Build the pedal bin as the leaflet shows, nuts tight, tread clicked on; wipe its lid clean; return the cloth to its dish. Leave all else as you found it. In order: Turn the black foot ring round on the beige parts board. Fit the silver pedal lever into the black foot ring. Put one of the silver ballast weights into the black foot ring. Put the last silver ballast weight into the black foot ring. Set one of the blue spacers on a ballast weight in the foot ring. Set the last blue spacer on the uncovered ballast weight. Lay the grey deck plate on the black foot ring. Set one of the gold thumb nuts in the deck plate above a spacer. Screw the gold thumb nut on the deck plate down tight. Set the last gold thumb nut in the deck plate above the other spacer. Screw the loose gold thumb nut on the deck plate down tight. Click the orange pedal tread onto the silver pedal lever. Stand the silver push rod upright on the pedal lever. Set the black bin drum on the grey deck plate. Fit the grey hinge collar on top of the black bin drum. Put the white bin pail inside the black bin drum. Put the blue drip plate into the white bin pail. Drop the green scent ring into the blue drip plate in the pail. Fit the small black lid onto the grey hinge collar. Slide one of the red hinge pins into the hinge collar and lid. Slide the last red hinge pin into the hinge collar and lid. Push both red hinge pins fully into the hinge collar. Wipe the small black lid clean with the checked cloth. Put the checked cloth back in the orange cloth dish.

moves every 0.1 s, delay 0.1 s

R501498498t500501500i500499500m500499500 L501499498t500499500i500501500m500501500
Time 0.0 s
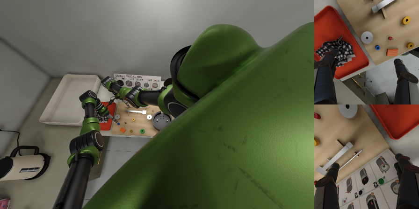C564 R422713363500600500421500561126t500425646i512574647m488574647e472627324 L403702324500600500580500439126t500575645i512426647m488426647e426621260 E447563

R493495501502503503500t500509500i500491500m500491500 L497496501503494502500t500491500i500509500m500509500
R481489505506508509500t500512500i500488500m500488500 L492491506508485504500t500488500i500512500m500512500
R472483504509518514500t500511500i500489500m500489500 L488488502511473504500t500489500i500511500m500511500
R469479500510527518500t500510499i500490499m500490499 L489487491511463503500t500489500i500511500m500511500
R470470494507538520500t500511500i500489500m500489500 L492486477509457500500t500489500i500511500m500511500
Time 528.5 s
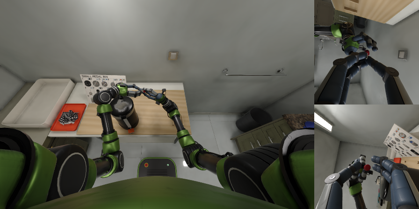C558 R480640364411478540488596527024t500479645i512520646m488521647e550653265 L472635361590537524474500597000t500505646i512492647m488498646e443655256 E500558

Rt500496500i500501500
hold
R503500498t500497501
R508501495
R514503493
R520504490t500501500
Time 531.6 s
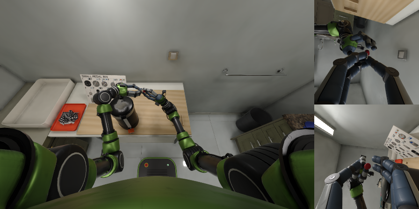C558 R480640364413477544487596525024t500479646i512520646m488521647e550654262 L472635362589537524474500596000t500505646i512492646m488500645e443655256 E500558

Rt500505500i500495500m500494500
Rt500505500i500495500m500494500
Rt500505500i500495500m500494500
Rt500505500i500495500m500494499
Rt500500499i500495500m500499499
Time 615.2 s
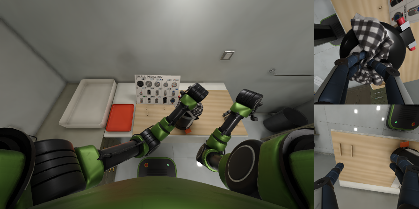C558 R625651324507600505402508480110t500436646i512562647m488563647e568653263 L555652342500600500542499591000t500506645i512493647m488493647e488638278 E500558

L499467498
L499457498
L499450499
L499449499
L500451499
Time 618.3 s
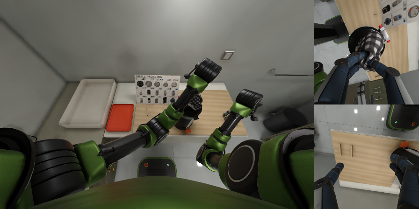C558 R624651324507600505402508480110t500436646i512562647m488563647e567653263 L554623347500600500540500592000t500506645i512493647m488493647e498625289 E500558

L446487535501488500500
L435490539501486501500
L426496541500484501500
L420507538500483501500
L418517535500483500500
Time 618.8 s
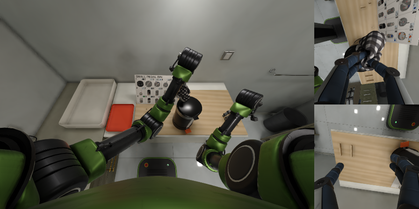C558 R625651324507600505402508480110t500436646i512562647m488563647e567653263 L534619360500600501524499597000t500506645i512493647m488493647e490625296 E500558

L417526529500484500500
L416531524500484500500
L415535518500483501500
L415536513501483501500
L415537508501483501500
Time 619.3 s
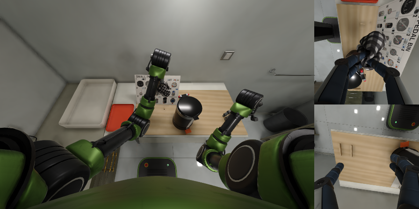C558 R625651324507600505402508480110t500436646i512562647m488563647e568653262 L502629372500600500502500600000t500506645i512494647m488493647e473632298 E500558

L414538503500483501500
L414538498500483500500
L414539493500483500500
L416540488500483500500
L418542484500483501500
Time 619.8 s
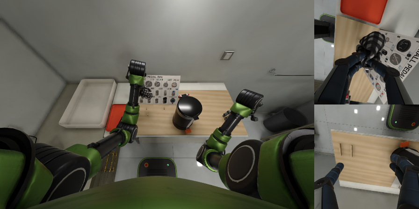C558 R625651324507600505402508480110t500436646i512562647m488563647e568653262 L469644374500600500479500598000t500506645i512494647m488493647e457642291 E500558

L423546479500484501500
L427552477500484501500
L434559474500485500500
L440563473500486500500
L448564472500488500500
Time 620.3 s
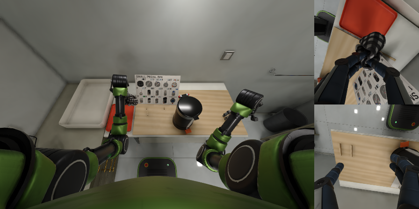C558 R625651324507600506402508480110t500436646i512562647m488563647e568653263 L439663367500600500458500591000t500506645i512494647m488493647e446650276 E500558

L454561474501489500500
L462553477501491500500
L468544481501492500500
L476533485500494501500
L483524489500496501500
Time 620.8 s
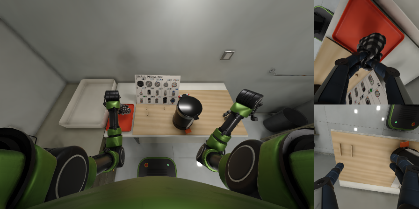C558 R625651324507600506402508480110t500436646i512562647m488563647e568653263 L422685358500600500446500584000t500506645i512494647m488493647e443654261 E500558

L490514493
hold
L498502498500499500500
hold
hold
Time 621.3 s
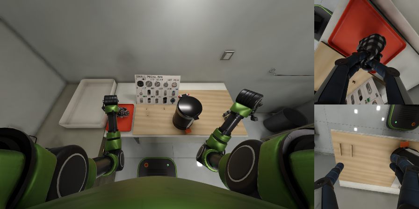C558 R625651324507600505402508480110t500436646i512562647m488563647e568653263 L417692356500600500443500582000t500506645i512494647m488493647e442655258 E500558

hold
hold
hold
hold
hold
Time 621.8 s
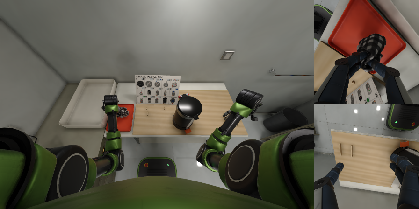C558 R625651324507600505402508480110t500436646i512562647m488563647e568653263 L417692356500600500442500582000t500506645i512494647m488493647e442655258 E500558

hold
hold
L501505499
L501512499
L501522499
L500530499
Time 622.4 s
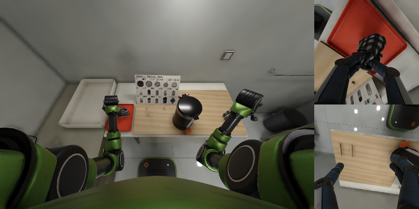C558 R625651324507600505402508480110t500436646i512562647m488563647e568653263 L417694356500600500442500582000t500506645i512494647m488493647e442655258 E500558

L500536499
L501538499
L501536499
L501532499
L500528498
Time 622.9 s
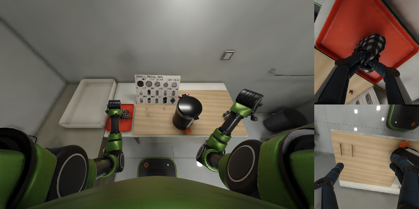C558 R625651324507600505402508480110t500436646i512562647m488563647e568653263 L418708356500600500442500582000t500506645i512494647m488493647e443655256 E500558

L500526498
L500522498
L500519499
L500512499
hold
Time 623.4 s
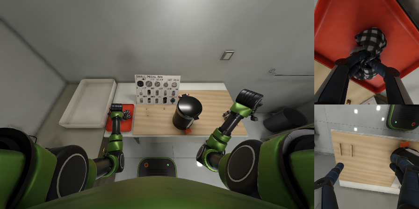C558 R625651324507600505402508480110t500436646i512562647m488563647e568653263 L418717356500600500442500582000t500506645i512494647m488493647e443655256 E500558

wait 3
Lt500470481i500525486
Lt500483489i500513492m500513492
Lt500511499i500488499m500488499
Lt500531501i500477500m500477500
Lt500535501i500468500m500469500
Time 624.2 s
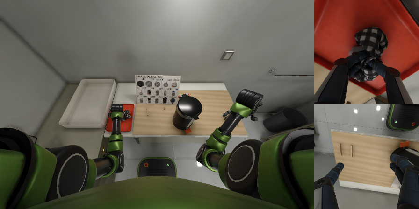C558 R625651324507600505402508480110t500436646i512562647m488563647e568653263 L418718356500600500442500582000t500506644i512493646m488492646e443655256 E500558

Li500474500m500474500
Lt500511500i500485500m500486500
Li500495500m500495500
hold
Lt500499500
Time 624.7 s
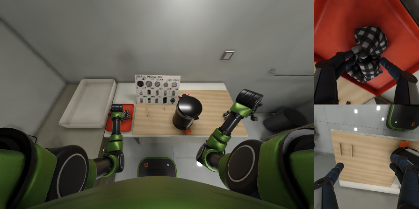C558 R625651324507600505402508480110t500436646i512562647m488563647e568653263 L418718356500600500442500582060t500539646i512462647m488462647e443655256 E500558

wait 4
L499499499
L499494499
L499487499
L500477499
L500469499
L500462499
L499459499
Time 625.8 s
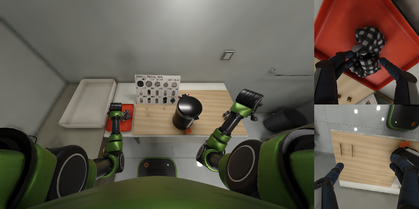C558 R625651324507600505402508480110t500436646i512562647m488563647e568653263 L418713356500600500442500582060t500539646i512462647m488462647e443655256 E500558

L499457499
L499457499
L499458499
L499461499
L499467499
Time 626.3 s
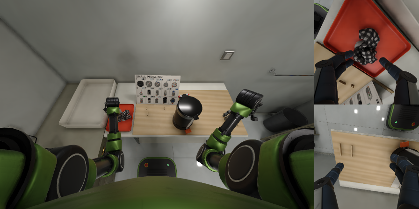C558 R625651324507600505402508480110t500436646i512562647m488563647e568653263 L418697356500600500442500582060t500539646i512462647m488462647e443655257 E500558

L499475499
L500485499
L500492499
L500497499
hold
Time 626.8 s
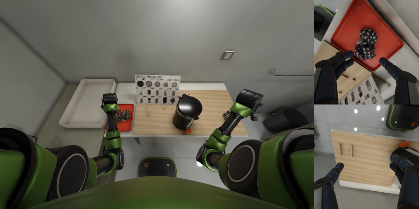C558 R625651324507600505402508480110t500436646i512562647m488563647e568653263 L418687356500600500442500582060t500539646i512462647m488462647e442654259 E500558

hold
hold
L496496496500498500500
L491492493501496500500
L484486487501492500500
L477481482501489501500
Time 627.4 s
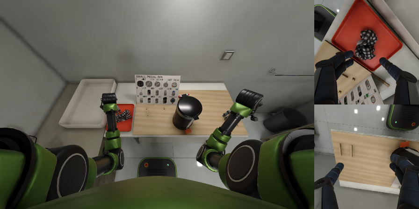C558 R625651324507600505402508480110t500436646i512562647m488563647e568653263 L416686355500600500440500580060t500539646i512462647m488462647e442654259 E500558

L469474476501485501500
L463468471502481501500
L456462466502478501500
L450458462502475501500
L447456460502473502500
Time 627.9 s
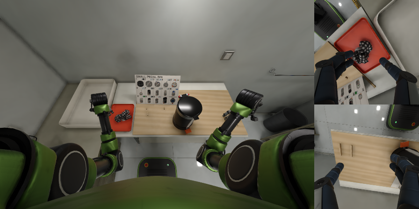C558 R625651324507600505402508480110t500436646i512562647m488563647e568653263 L403675345499600503424497565060t500539646i512462647m488462647e441655257 E500558

L446455459502473502500
L450457461502474502500
L454461464502477502500
L461467469502480502500
L468473475501483501500
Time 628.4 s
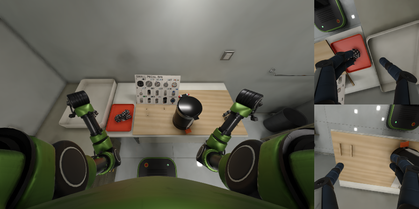C558 R625651324507600505402508480110t500436646i512562647m488563647e568653263 L383658330495600505407494535060t500539646i512462647m488462647e437654259 E500558

L476479480501487501500
L483485486500491501500
L490491491
L495495495
L498497497500499500500
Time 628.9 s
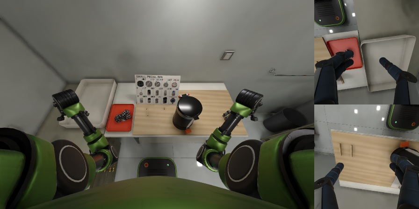C558 R625651324507600505402508480110t500436646i512562647m488563647e568653263 L375652324493600505402492521060t500539646i512462647m488462647e433653262 E500558

hold
L500499499
hold
hold
hold
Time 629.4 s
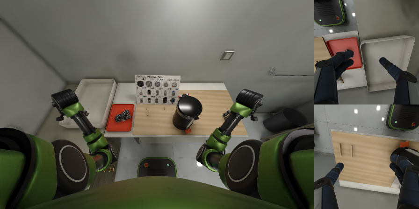C558 R625651324507600505402508480110t500436646i512562647m488563647e568653263 L375651324493600505402493520060t500539646i512462647m488462647e432653263 E500558

hold
hold
hold
hold
hold
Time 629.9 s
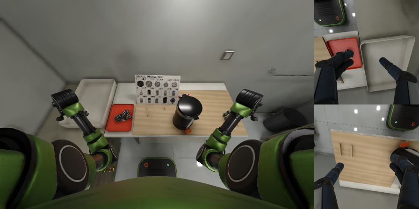C558 R625651324507600505402508480110t500436646i512562647m488563647e568653263 L375651324493600505402493520060t500539646i512462647m488462647e432653263 E500558

done
